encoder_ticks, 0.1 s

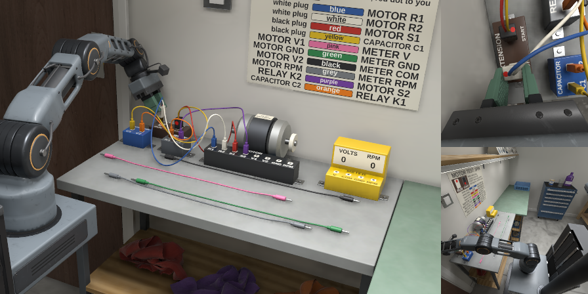R joints -11 62 45 -31 81 109, 675 21 887, 0 -52 -85, -100 0 -1, 25. Torso joints 434. Base. Camera -733 -807 1492, 84 36 -41, 41 -91 3
1923,2754,2562,1690,2967,3284,25,434,0,0,2048

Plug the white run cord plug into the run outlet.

1925,2760,2563,1690,2961,3285,0,434,0,0,2048
